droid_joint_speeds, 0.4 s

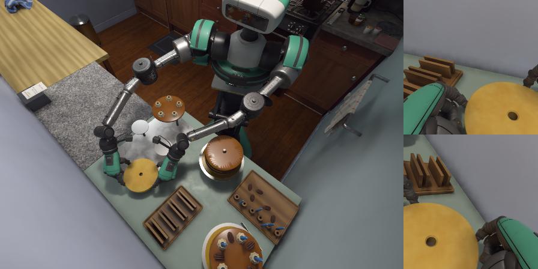R joints 80 48 -79 47 108 -51 -22, 664 -379 59, -3 22 -98, 97 23 2, 56, tips 12 -1 124, 13 96 125, 6 43 74, -10 40 66, -21 39 60. L joints 81 -22 -92 31 44 -41 98, 636 -251 58, 14 -55 -82, -97 -23 -1, 56, tips 12 2 124, 14 -95 125, 6 -43 74, -10 -40 66, -22 -39 60. Torso joints 276. Base. Camera 824 11 887, -48 -13 -87, -28 96 1

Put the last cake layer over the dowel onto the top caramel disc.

[0.03, 0.03, 0.00, 0.06, -0.03, -0.02, 0.06, 0.43, 0.004, 0.002, 0.001, 0.005, -0.001, 0.001, 0.000, 0.000, 0.000, 0.000, 0.000, -0.003, -0.001, 0.000, -0.002, 0.03, 0.04, 0.01, 0.08, 0.00, -0.05, 0.02, 0.43, 0.006, 0.000, 0.002, 0.003, -0.002, -0.001, 0.000, 0.000, 0.000, 0.000, 0.000, 0.000, 0.000, 0.000, 0.000, 0.000, 0.000, 0.000, 0.000]
